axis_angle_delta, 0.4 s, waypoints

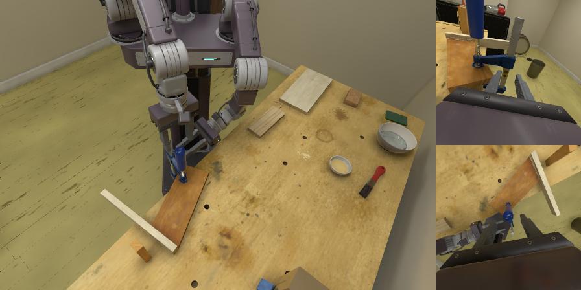R 473 -31 247, 0 0 -100, 51 -86 0, 62. L 366 -28 47, 47 -82 -34, -87 -50 0, 36. Camera 887 4 776, -59 12 -80, 11 99 6

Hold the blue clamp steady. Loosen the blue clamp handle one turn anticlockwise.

right position: 0.1 0.2 -5.7; rotation: -0.37 -0.41 0.83 0.6
left position: 2.9 -4.1 -2.6; rotation: -0.12 0.06 -0.99 0.9; gripper: 3.1
